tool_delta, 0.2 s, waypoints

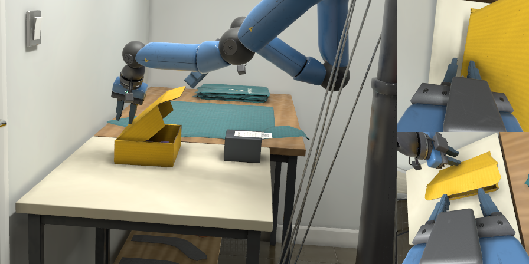R -10 282 1992, -67 74 -11, 8 21 97, 71. L -204 393 1967, -16 90 41, 98 20 -7, 28. Base. Camera 510, 1 21 98, 100 -4 0

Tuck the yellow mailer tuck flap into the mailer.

R508494504486505485500 L500500501500500500501 B500500500
